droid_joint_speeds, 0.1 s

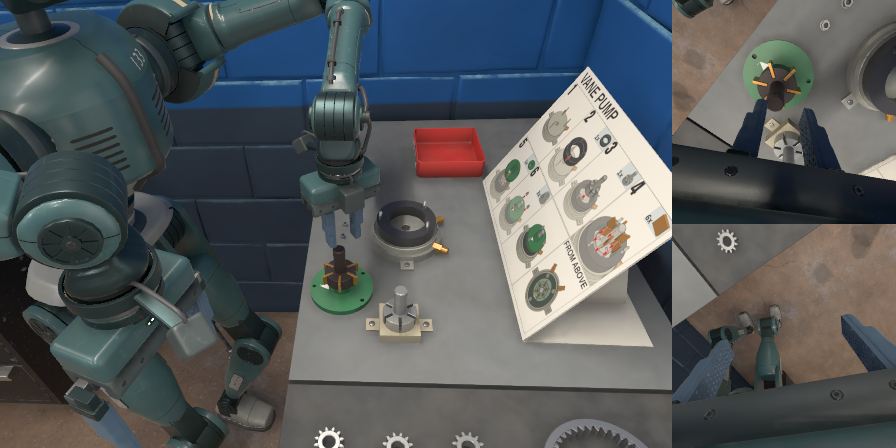R joints -25 128 31 116 -59 76 -139, 385 -287 244, 0 0 -100, 0 -100 0, 110. L joints 108 25 -112 105 103 -72 34, 419 71 129, 0 -1 -100, 65 76 -1, 34. Torso joints 428. Base. Camera 639 -440 636, -31 69 -66, 93 37 -6

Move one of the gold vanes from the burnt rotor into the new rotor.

[-0.01, 0.01, 0.00, 0.00, 0.00, -0.01, 0.00, 0.00, 0.13, 0.02, -0.21, -0.08, 0.10, 0.14, 1.95, 0.84, 0.003, 0.000, 0.000, 0.00]
